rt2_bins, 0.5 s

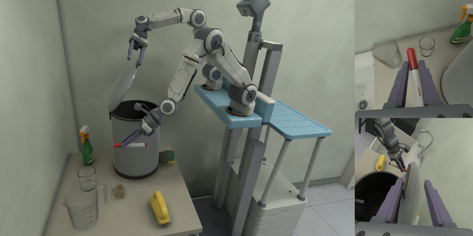R 769 36 583, 23 78 -58, 87 10 48, 42. L 832 267 288, 72 -9 -69, -16 -99 -3, 19. Camera 840 1065 792, -25 -87 -43, -97 24 6

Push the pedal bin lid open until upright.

0 206 123 151 134 154 62 122 122 91 194 133 120 123 255
